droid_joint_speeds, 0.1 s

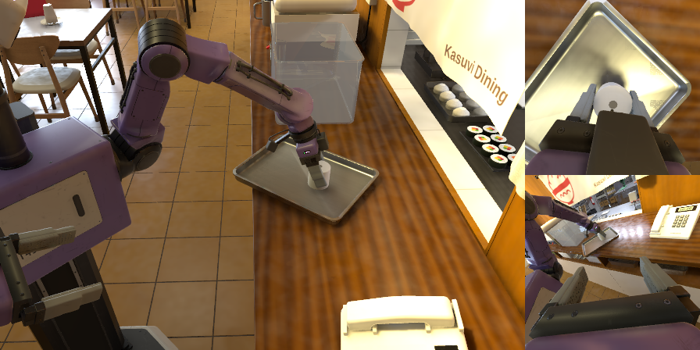R joints 113 67 94 123 135 48 -33, 405 -44 1212, 11 94 -32, 95 -19 -25, 94. L joints 156 2 -56 115 54 -42 -37, 375 586 1002, 30 22 -93, 59 -81 0, 58. Torso joints 704. Camera 867 -150 1670, -55 57 -61, 73 69 -1

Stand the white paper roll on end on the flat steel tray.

[0.00, 0.00, 0.00, 0.00, 0.00, 0.00, 0.00, 0.00, 0.00, 0.01, 0.01, 0.01, 0.00, 0.03, -0.02, 0.49, 0.000]
